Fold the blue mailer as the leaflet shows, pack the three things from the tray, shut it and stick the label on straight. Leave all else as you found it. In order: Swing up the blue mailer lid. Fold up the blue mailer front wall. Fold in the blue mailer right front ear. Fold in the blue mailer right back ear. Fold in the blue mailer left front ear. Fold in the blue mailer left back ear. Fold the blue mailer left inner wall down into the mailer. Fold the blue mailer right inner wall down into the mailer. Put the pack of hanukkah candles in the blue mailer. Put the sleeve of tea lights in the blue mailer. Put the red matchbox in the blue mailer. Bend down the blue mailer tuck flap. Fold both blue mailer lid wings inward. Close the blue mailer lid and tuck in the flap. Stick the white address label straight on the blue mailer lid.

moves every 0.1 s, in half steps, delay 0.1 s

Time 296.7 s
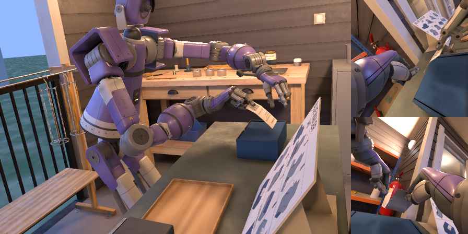C516 R559577516582543461527412460000t515539624i517550625m506545564r490543557e457590495 L586582527512593466469536588017t560430603i522378616m503417625r488445609e547538634

Lt493475477i503491492
Lt496490490i500499499m501494495r500484490
Lt499506505i494519515m500520513r501506505
Lt495520513i490551527m500567519r502543520
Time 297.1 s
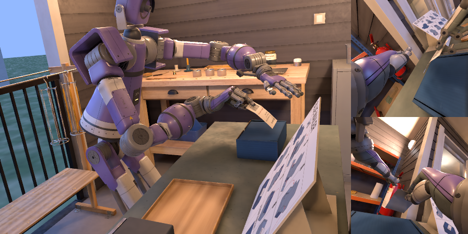C516 R559577516582543461527412460000t515539624i517550625m506545564r490543557e457590495 L586582527512593466469536588027t559398574i526360602m504351607r483361603e547538634

Lt484534513i492577522m501596486r505584499
Lt472543503i497571507m502578459r506586463
Lt472537496i500542497m502537454r505551447
Lt481522494m501508476
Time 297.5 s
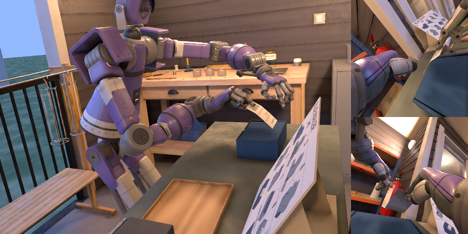C516 R559577516582543461527412460000t515539624i517550625m506545564r490543557e457590495 L586582527512593466469536588000t537438586i517442627m505453590r489455590e547538634

Lt490510495i501506498
Lt496503497i501504499m500500497r500500496
R502508498498498502500 L495502493t498503499
R509522496493494503500 L488508479i500501500e503498484
